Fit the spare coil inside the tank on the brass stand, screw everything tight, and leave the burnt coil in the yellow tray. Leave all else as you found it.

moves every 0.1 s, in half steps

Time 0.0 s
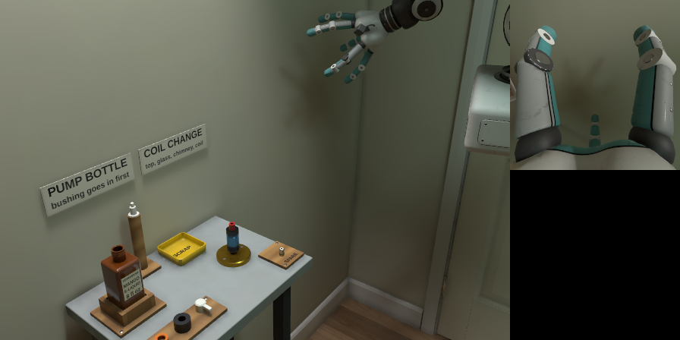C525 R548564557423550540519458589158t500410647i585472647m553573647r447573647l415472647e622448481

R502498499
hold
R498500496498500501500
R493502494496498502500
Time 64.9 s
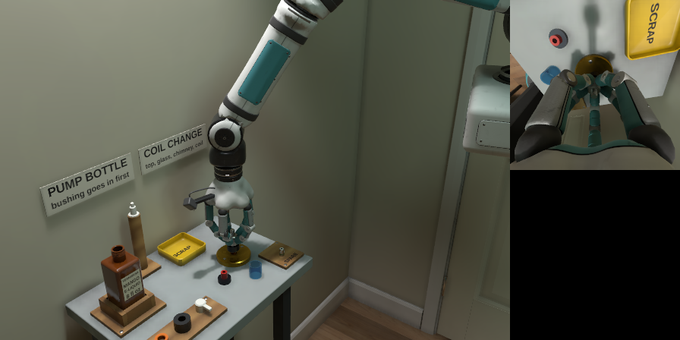C525 R482649472499600500519500598017t500485646i513496646m509513646r489515645l483494645e546505469

R505496502502394499500
R503496503502394499500
R503494503499394498500
R504494505499394498500
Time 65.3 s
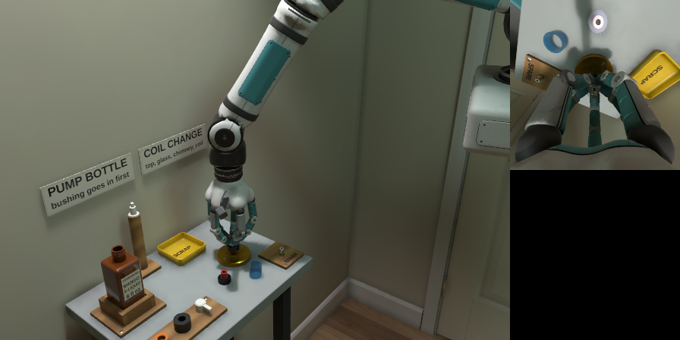C525 R483649472500600500443500582017t500484646i513496646m510512646r489515645l483494645e546506469

R502496506500394500500
R502494506501394502500i489502494m495490494r505495497l508504496
R502494506501394502500
R500494504502394499500
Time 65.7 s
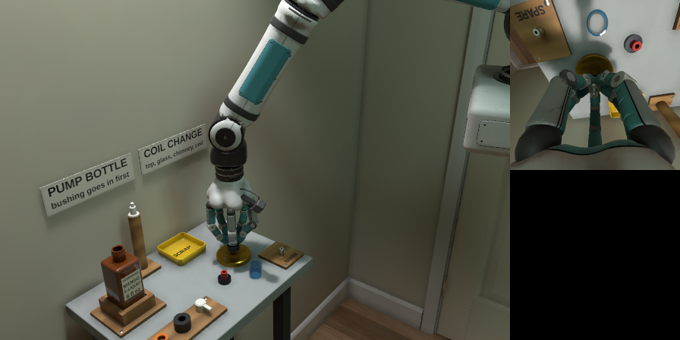C525 R483649472499600500401499517017t500484646i514495646m510512646r490515645l483494645e547505469

R500494504502394499500
R498494505501394502500r502494497
R498494505501394502500
R498494505501394502500
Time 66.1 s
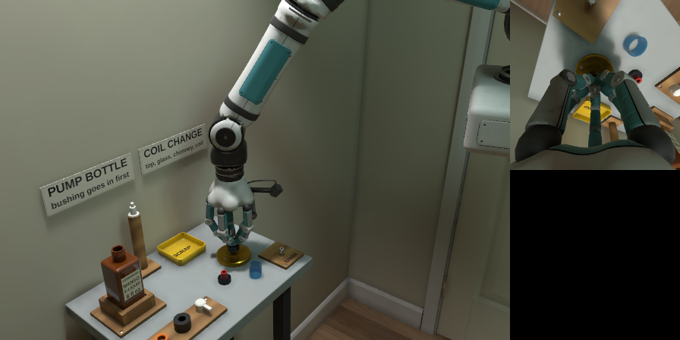C525 R484649472500600500419500442017t500484646i514495646m511511646r490515645l483495645e547505469

R497494503500394500500i488504493m493490494l508501496
R497494503500394500500
R497494503501392502500
R496494502501392502500
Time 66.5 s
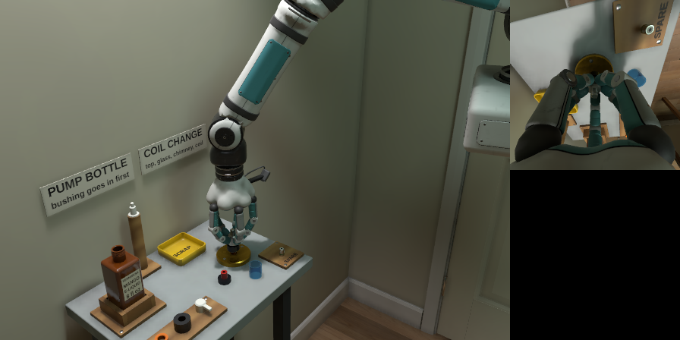C525 R484649472501600500485500401017t500484646i514495646m511512647r490515645l483494645e546505469

R496494502501394502500
R496494502501394502500
R496492502501394502500
R497492499499394503500
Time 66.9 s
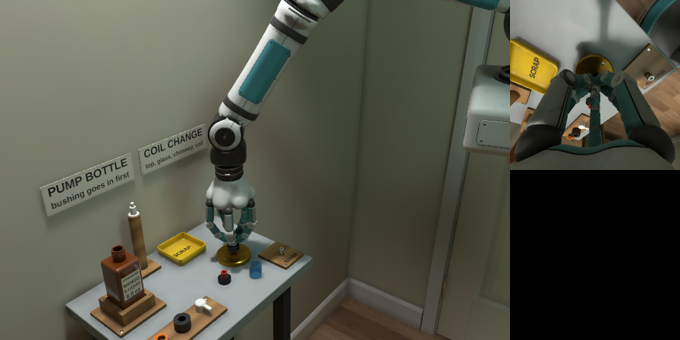C525 R483648473500600501560500420017t500484646i514495646m511512647r489515645l483494645e546505469

R497492499499394503500
R497492499501404502500
R499492498500442500500
hold
